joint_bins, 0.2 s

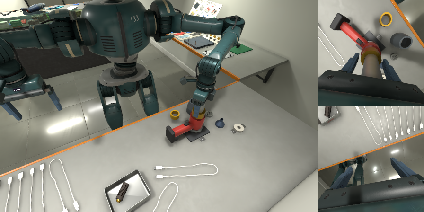R joints 124 83 -111 126 -79 98 -137, 332 -347 268, 0 0 -100, 0 -100 0, 110. L joints 90 54 -98 109 -93 83 93, 432 233 152, -1 0 -100, -61 80 1, 68. Torso joints 429. Base. Camera 824 -105 642, -67 26 -69, 37 93 -1

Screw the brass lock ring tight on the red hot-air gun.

128 128 128 128 128 128 128 255 125 129 131 128 128 129 214 157 128 128 128 128
